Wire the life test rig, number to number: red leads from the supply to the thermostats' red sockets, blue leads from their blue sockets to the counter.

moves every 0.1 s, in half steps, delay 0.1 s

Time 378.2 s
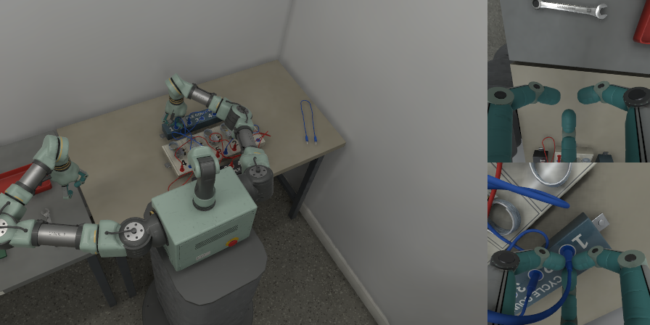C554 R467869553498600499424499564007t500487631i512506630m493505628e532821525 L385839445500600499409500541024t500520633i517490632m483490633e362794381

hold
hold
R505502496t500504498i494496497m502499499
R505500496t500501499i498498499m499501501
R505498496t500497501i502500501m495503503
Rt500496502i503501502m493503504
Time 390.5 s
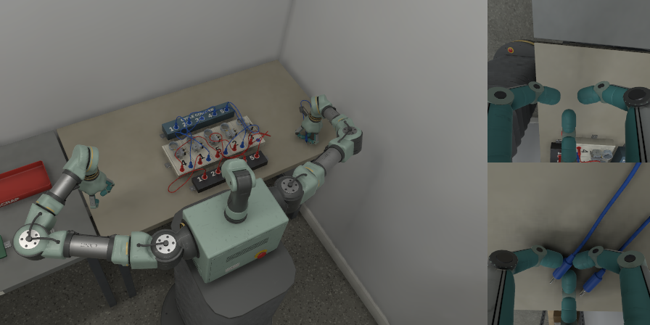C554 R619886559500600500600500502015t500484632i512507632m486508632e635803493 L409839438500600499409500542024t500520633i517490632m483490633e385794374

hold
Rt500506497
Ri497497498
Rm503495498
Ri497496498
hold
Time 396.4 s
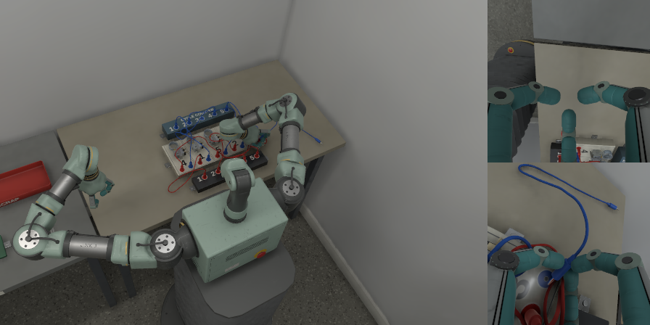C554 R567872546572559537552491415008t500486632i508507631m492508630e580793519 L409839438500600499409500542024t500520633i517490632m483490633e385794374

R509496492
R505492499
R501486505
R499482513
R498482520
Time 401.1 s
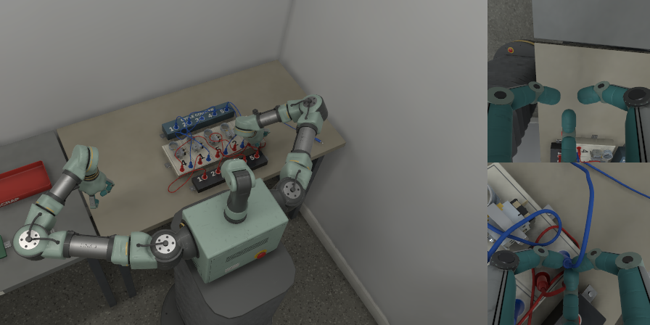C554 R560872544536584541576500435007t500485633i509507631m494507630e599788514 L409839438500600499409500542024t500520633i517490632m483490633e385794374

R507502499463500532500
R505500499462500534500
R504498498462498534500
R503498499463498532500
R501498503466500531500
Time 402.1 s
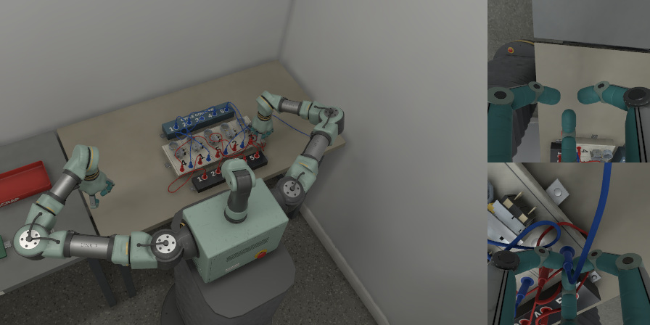C554 R560873545500600500576500435006t500486632i508509631m493504629e617794507 L409839438500600499409500542024t500520633i517490632m483490633e385794374

hold
hold
R500498500t500507496i494493495
Rt500505497i497495497m500499499
Rt500501499i502498500m496502502
R500496500t500498500i505500501m493503503
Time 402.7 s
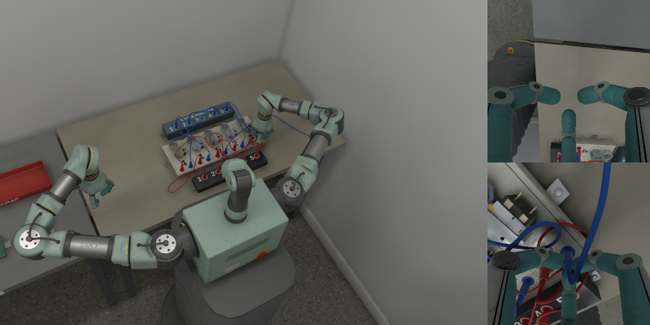C554 R560873545500600500576500435006t500486632i508509631m493505629e617794507 L409839438500600499409500542024t500520633i517490632m483490633e385794374

R500486500t500497500i506500501m492504503
R500474500t500501500i502497501m498501502
R501474498t500508496i491493494m509494495
Rt500516490i481488485m520488485
Rt500502501i499499501m501499501
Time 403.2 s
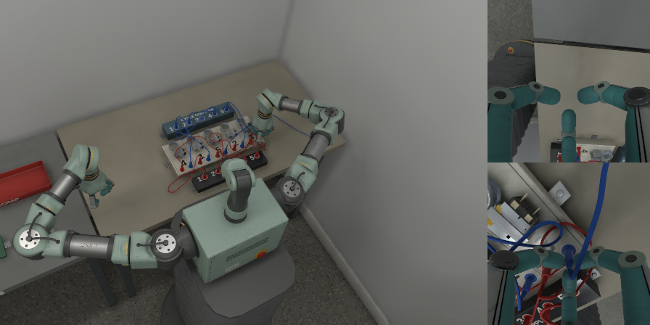C554 R560871545500600500576500435010t500487632i511507632m489507632e617793507 L409839438500600499409500543024t500520633i517490632m483490633e385794374

Rt500504498i494497497m505496497
Rt500510494i487492490m513492490
Rt500511492i486491488m514491488
R499502497t500508495i490494492m510494492
R499508497t500506497i492495495m507495495
R501516498t500504498i495497497m505497497
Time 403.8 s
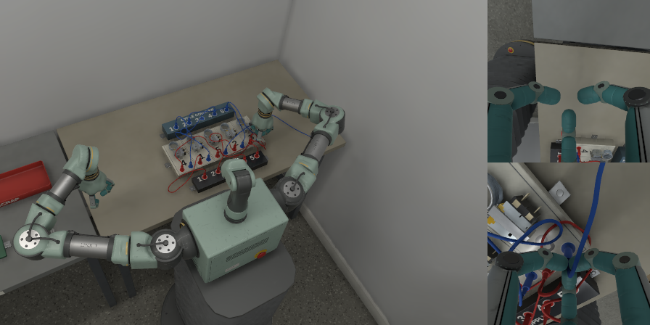C554 R560870545500600500576500435002t500490631i508505631m493505631e617793507 L409839438500600499409500542024t500520633i517490632m483490633e385794374

R501522498t500503499i496498498m503498498
R503526499t500502499i497498499m502498499
R504528498t500501500i498499499m501498499
R504524498i499499500m500499500
hold
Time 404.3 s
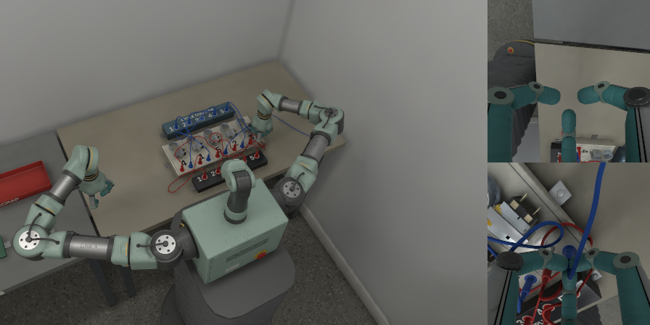C554 R560872545499600500576501435003t500490631i508505631m493506631e617794507 L409839438500600500409500542024t500520633i517490632m483490633e385794374

Rt500502500i496497499m503497499
Rt500504499i494496497m505495497
Rt500506497i491494495m508494495
hold
R504514498t500504498i494495496m506495496
R502502497500500500500t500494501i503501500m496501500
R502496497t500483503i514507502m485507502
R501492498t500479504i518510503m481510503
R501482498t500483503i518510503m481510502
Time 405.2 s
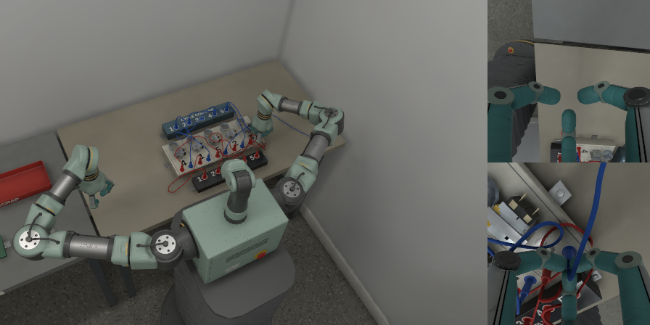C554 R560872545499600500576501435010t500485631i510506629m490507630e617794507 L409839438500600499409500542024t500520633i517490632m483490633e385794374

R500468496t500492501i509505501m486508501
R505450496m490505500
R513430498t500500499e507466492
R538416501500498500500
R575406506500494500500m502498500
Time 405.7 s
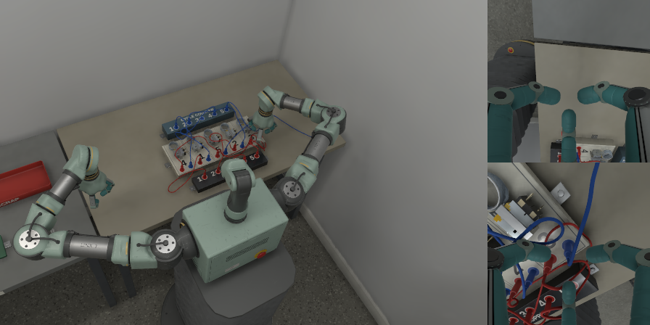C554 R560866545499600501576501435049t500469634i527515633m468518632e618791506 L409839438500600499409500542024t500520633i517490632m483490633e385794374

R608414508500480500500t500507500i493496500m511494500
R628432510500458500500t500510500i491495500m515492500
R630456510500438500500i496498500
R623474510501424498500t500505500i495497500m505497500
R614488510501416498500t500500499i499499499
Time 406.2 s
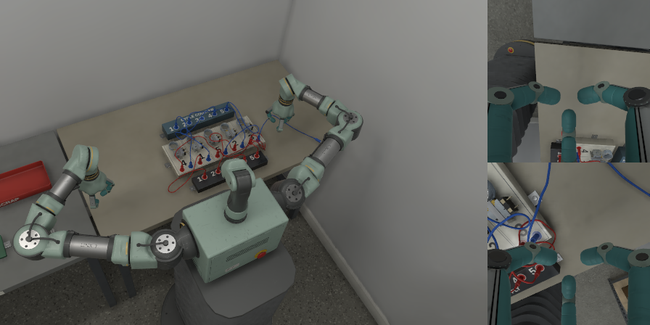C554 R581850547498600501587502451030t500478633i520512633m480512633e631787496 L409839438500600499409500542024t500520633i517490632m483490633e385794374

R608496508499412497500t500504497i492495496m506496496
R603502508499410497500t500501500i498499500m502499500
R602506507501410498500t500504498i493496496m508495496
R600512506501408498500t500499502i502501502m499501502
R600518506501408498500t500499501
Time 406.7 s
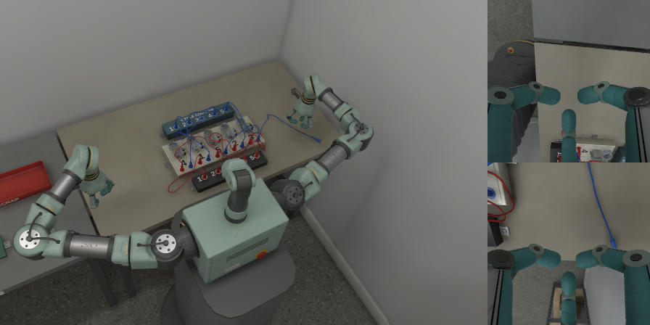C554 R604849550499600500599501511020t500481632i515509631m485509631e639791488 L409839438500600499409500542024t500520633i517490632m483490633e385794374

R602528507501408498500
R606536507501408498500m498501501
R608552508501414498500
R604570506501428498500
R587580506501450498500
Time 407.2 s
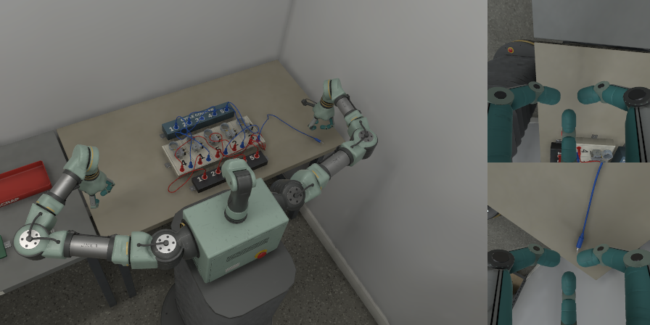C554 R625856552499600500572501569023t500480633i517510632m483510633e643796484 L409839438500600499409500542024t500520633i517490632m483490633e385794374

R559576501
R531556499
R510530499
hold
R499500497
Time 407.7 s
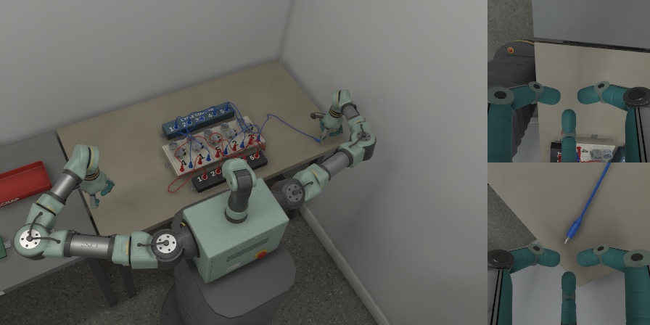C554 R638871553500600500556500583023t500480633i517510632m483510633e643798484 L409839438500600499409500542024t500520633i517490632m483490633e385794374

hold
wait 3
R498494496
R496494495
hold
hold
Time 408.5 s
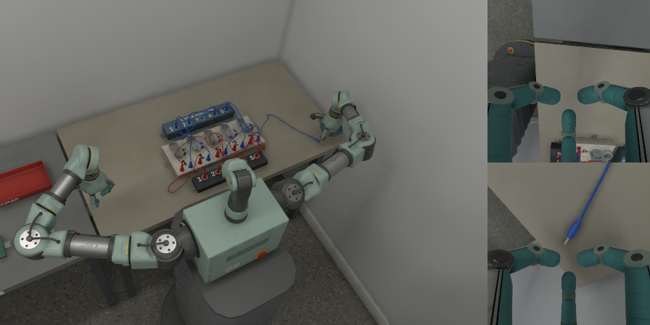C554 R637871553500600500556500583023t500480633i517510632m483510633e643799484 L409839438500600499409500542024t500520633i517490632m483490633e385794374

hold
R488510505
R478528510
R468548516
R467558518e467510539 Le499500502
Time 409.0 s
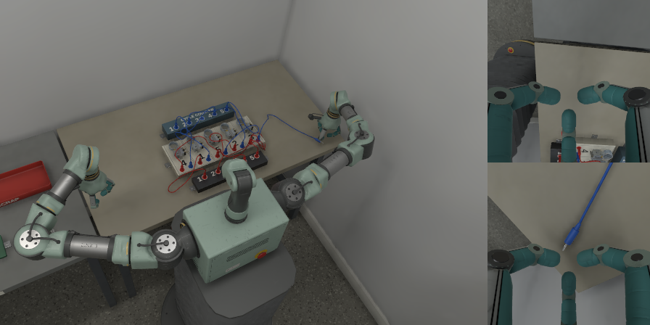C554 R635874555500600500556500583023t500480633i517510632m483510633e642798485 L409839438500600499409500542024t500520633i517490632m483490633e385794374

R473556515
R483548509
R492534502
R497522498t500505500i496498500m504498500
hold
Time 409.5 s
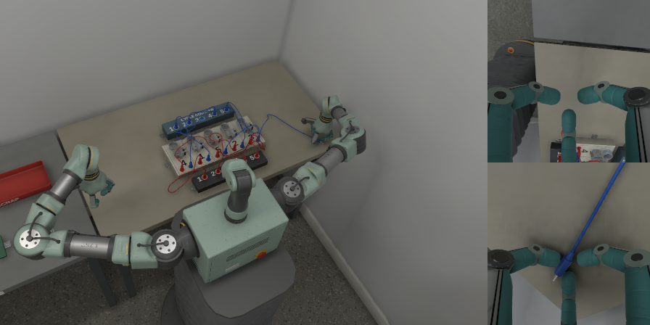C554 R631885557500600500556500583023t500480633i517510632m483510633e637800491 L409839438500600499409500542024t500520633i517490632m483490633e385794374

R499504497t500505500i496498500m504497500
R499500497t500499500i496498500m500499500
Rt500500499i499499499m501499499
Rt500502498i497498497m504497497
Rt500506497i495497496m507496496
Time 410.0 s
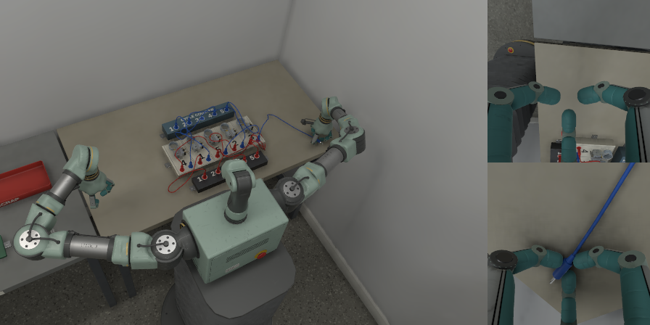C554 R631886557500600500556500583015t500483632i512507632m486508632e637801492 L409839438500600499409500542024t500520633i517490632m483490633e385794374

Ri494496496m507496496
hold
Rt500505498i497496498m505495497
Rm504495497
hold
hold
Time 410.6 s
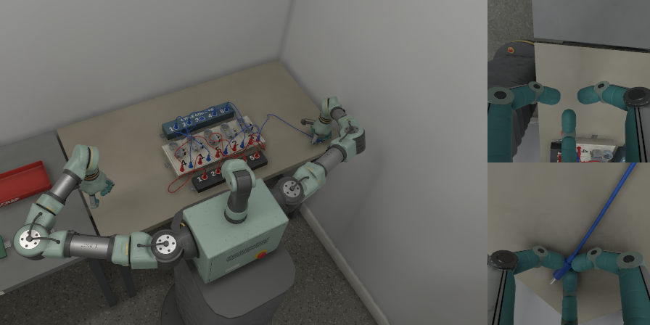C554 R631886557500600500556500583010t500485632i510506630m490507631e637801492 L409839438500600499409500542024t500520633i517490632m483490633e385794374

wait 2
R499488497m502495498
R499476497
R499454497t500506496i498496498
R499438497
R500446496
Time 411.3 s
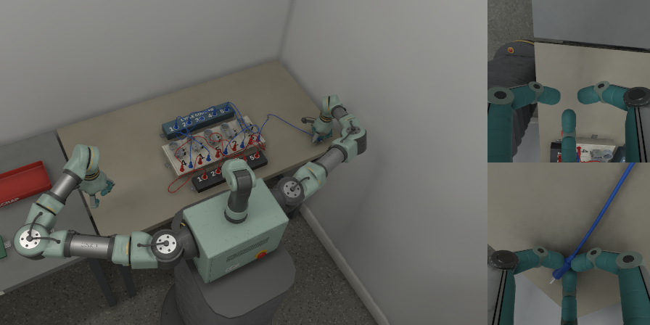C554 R631882557500600500556500583010t500485632i510506630m490507631e638800491 L409839438500600499409500542024t500520633i517490632m483490633e385794374

hold
R499486497
Rt500507496i499496499m502494497
hold
hold
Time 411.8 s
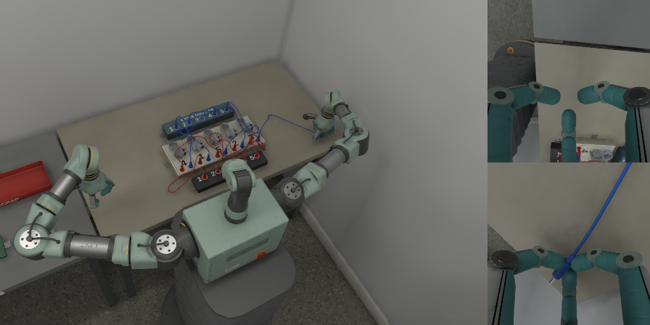C554 R631877557500600500556500583010t500485632i510506631m490507631e639799489 L409839438500600499409500542024t500520633i517490632m483490633e385794374

hold
R492466498
R479434500501502498500
R450402504506510497500
R419390505511522493500
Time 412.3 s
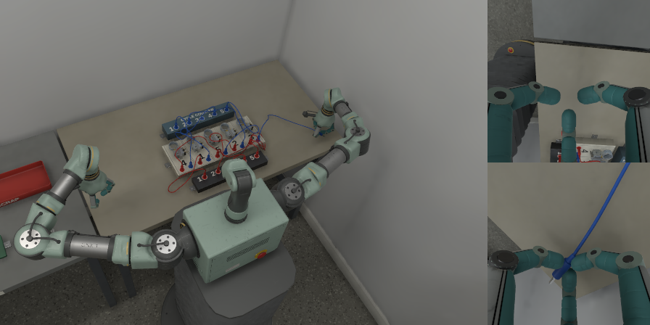C554 R629871558500600500556500583010t500485632i510506631m489507631e639798489 L409839438500600499409500542024t500520633i517490632m483490633e385794374

R388394507519536488500t500506496i500495499m502494498
R368406510523548483500
R355424512529556482500
R351440512532558484500
R346452511537560487500
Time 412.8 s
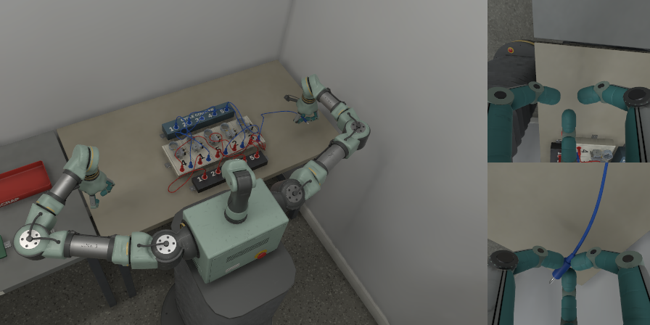C554 R605852560512598513577482562010t500485632i510506631m490506631e637792491 L409839438500600499409500542024t500520633i517490632m483490633e385794374

R343462512541562489500e408454569
R338470514545564493500
R334478513549564495500
R331486514552564497500
R328492515556562499500
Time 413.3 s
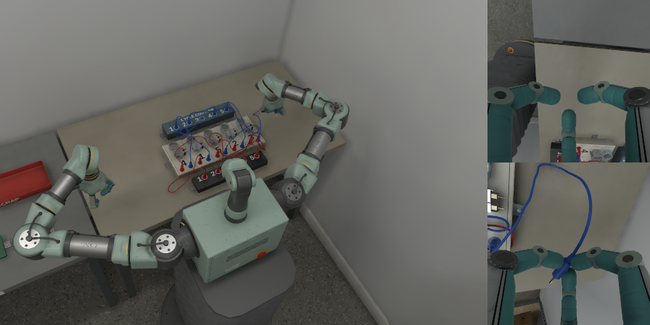C554 R572845564530589533592464514010t500485632i510505631m490506631e617784505 L409839438500600499409500542024t500520633i517490632m483490633e385794374

R328498515558558503500
R328506515560554504500e294494546
R331516514559550506500e283498529
R331522514558546508500e276512510
R334532513554540510500e279532492
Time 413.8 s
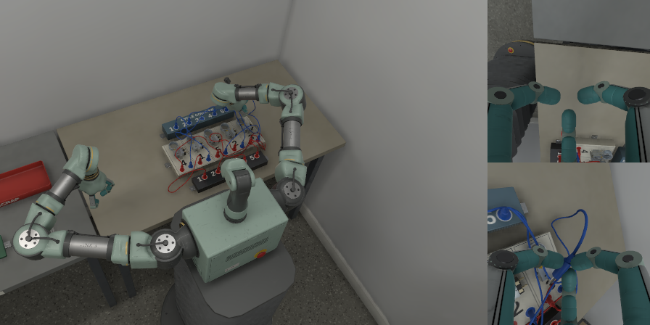C554 R537846568547572551588470463010t500485632i510505631m490506631e578781517 L409839438500600499409500542024t500520633i517490632m483490633e385794374

R338546514550534510500
R357560513539524508500
R378572511527514506500e337592455
R417574508514506503500
R452566503
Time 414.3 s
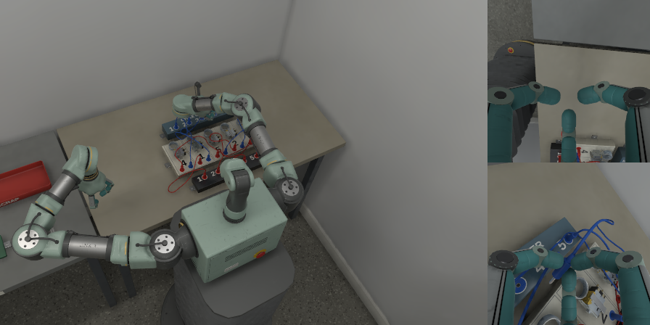C554 R506857572555558560578489439010t500485632i510505631m490506631e537792513 L409839438500600499409500542024t500520633i517490632m483490633e385794373

R481544501t500507495i500496499m501494498
Rt500507497i494497496m506496496
hold
R504500498
hold
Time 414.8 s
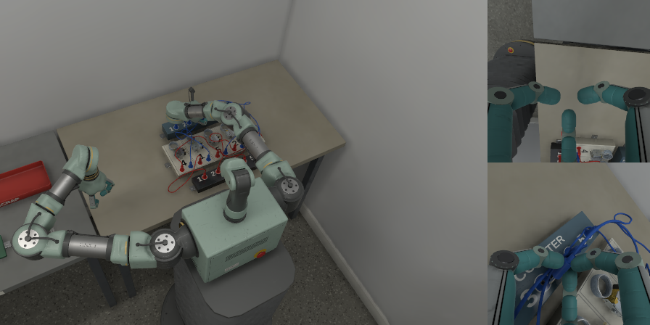C554 R501864572555558561578490439009t500485632i509506631m491507631e528801509 L409839438500600499409500543024t500520633i517490632m483490633e385793373

hold
R506482501
R507464504
R507442504
R505432503
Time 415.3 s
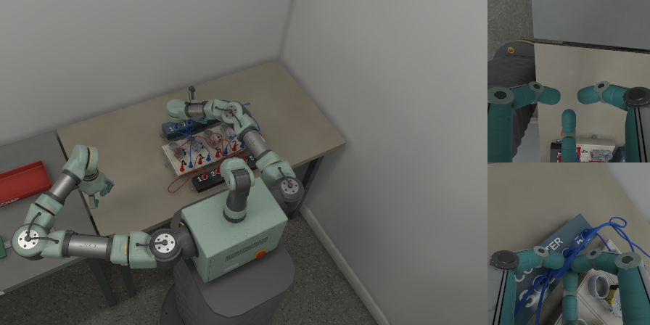C554 R502862572555558561579490439009t500485632i508507631m491507631e529799509 L409839438500600499409500542024t500520633i517490632m483490633e385794373

R503434502
R502446504
R503466502500502500500
hold
R503492499
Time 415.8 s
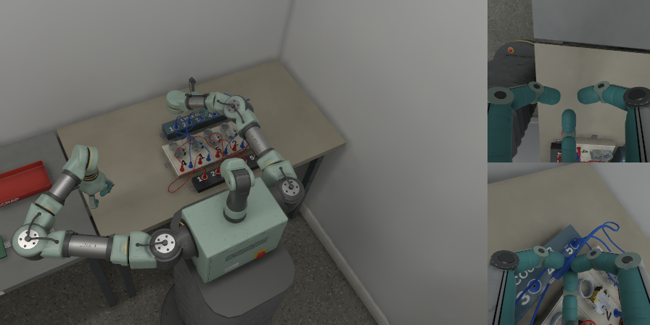C554 R502851573555558561578490439009t500485632i508507631m491507631e530791509 L409839438500600499409500542024t500520633i517490632m483490633e385794373

hold
hold
hold
hold
hold
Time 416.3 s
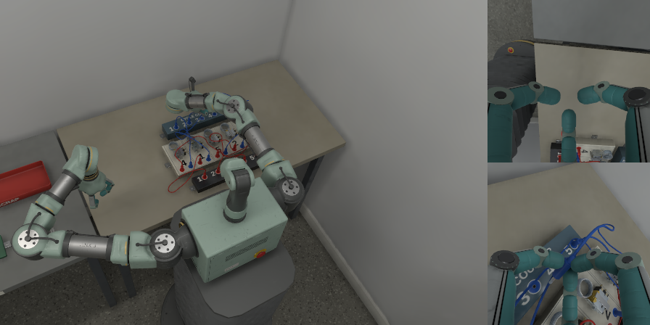C554 R502850573555558560578490438009t500485632i508507631m491507631e529791509 L409839438500600499409500542024t500520633i517490632m483490633e385794373

R505498499
R508498498
hold
R505498499
hold
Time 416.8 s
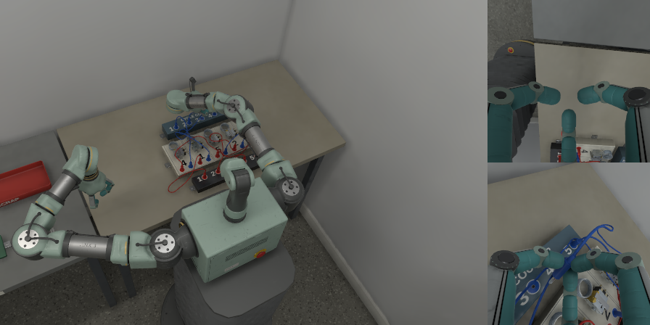C554 R502851573555558560578490438009t500485632i508507631m491507631e530791509 L409839438500600499409500542024t500520633i517490632m483490633e385794373

hold
hold
R500508500
R498520503500498500500
R498532503
R499540502
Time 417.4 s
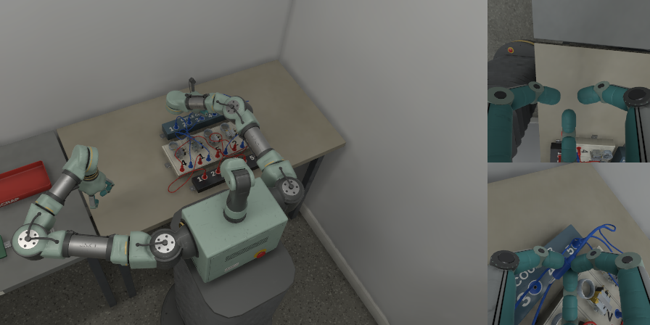C554 R501853574555558561578490439009t500485632i508507631m491507631e529792509 L409839438500600499409500542024t500520633i517490632m483490633e385794373

R502542501
R504540498
R505530496
R507520492
R508510491
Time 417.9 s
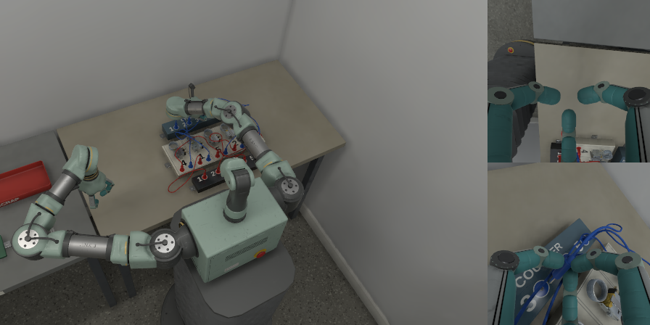C554 R501861574555558561579490439008t500485632i508507631m491507631e528799509 L409839438500600499409500542024t500520633i517490632m483490633e385794373

R509506489
R507506492
R505510496
R504512498
R503512499
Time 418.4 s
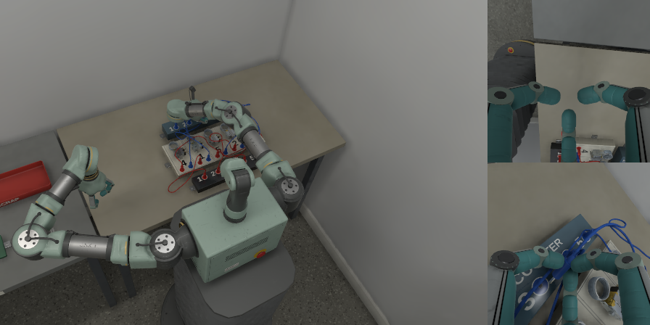C554 R502863573555558561579490439008t500485633i508507631m491507631e528799509 L409839438500600499409500542024t500520633i517490632m483490633e385794373

hold
hold
hold
hold
R499510497
R495520497498500499500
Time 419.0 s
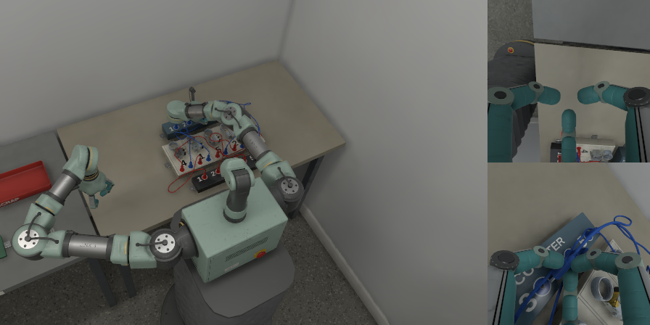C554 R502865573555558561579490439008t500485633i508507631m491507631e528801509 L409839438500600499409500542024t500520633i517490632m483490633e385794373

R493522496
R494516494
R494506490501502503500
R493500484503504506500t500505497i498497498m502496498
R489496480503506511500t500506497i497496498m502496498
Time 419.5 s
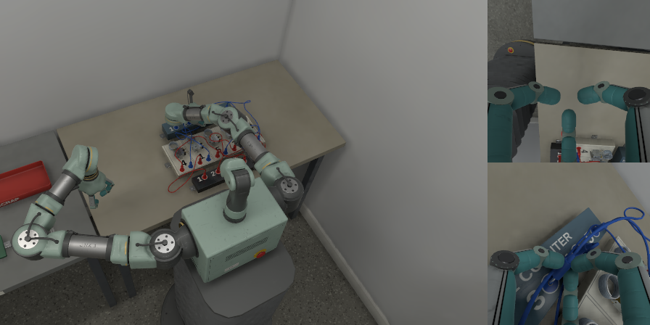C554 R500868572555558560578490438008t500485632i509507631m492508631e526805507 L409839438500600499409500542024t500520633i517490632m483490633e385794373

R484496475500506516500i496496497m503495497
R482498471493506524500t500507496i494495496m504494496
R481502469486504529500t500508496
R485506478482502527500
R493506489480502523500
